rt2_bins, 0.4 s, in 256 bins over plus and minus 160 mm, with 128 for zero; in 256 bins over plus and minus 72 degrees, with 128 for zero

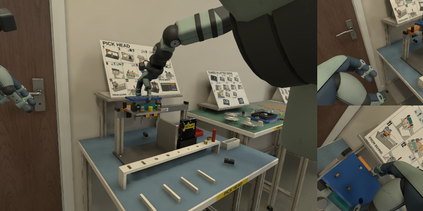R 663 -11 278, -1 -1 -100, 100 1 -1, 66, tips 12 2 105, 20 80 106, 5 81 105, -9 36 47. L 477 375 312, -1 -57 -82, -100 0 1, 30, tips 12 -18 104, 20 -61 105, 6 -61 105, -9 -34 55. Base. Camera 39 370 401, 79 -58 -21, -58 -81 5

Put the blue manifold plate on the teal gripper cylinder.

0 128 128 121 128 128 128 92 128 128 128 128 128 128 128 128 128 128 128 128 128 128 128 128 128 128 158 128 128 128 128 128 128 128 128 128 128 128 128 128 128 128
